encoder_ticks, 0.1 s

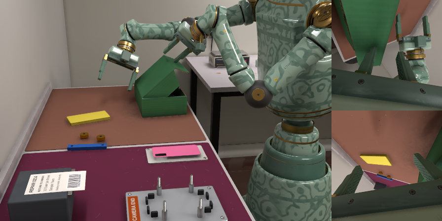R joints 81 13 -59 48 95 -72 -51, 726 -78 87, 39 48 -79, -90 2 -43, 105. L joints 49 -5 -32 115 64 -126 -11, 524 -36 185, 57 -47 -67, 74 -6 67, 41. Torso joints 280. Base. Camera 876 1268 487, -23 -91 -36, -97 25 0
2973,2202,1376,2598,3126,1225,1472,105,2606,1990,1680,3361,2771,615,1920,41,280,0,0,2048

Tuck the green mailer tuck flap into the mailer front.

2958,2213,1364,2648,3107,1231,1516,105,2605,1993,1672,3351,2756,615,1921,41,280,0,0,2048
